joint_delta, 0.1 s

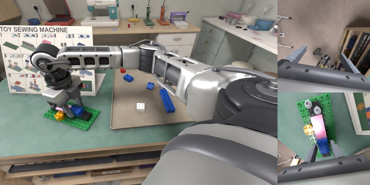R joints 78 29 -77 89 -101 97 33, 482 -118 43, 0 0 -100, 42 -91 0, 44. L joints 96 99 -85 113 -87 101 -120, 301 471 122, 0 0 -100, 72 -69 0, 110. Torso joints 323. Base. Head -47 42. Camera 97 -61 403, 51 -54 -67, -73 -68 0

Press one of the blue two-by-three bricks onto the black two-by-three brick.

R499501500503497498501498 B500500500
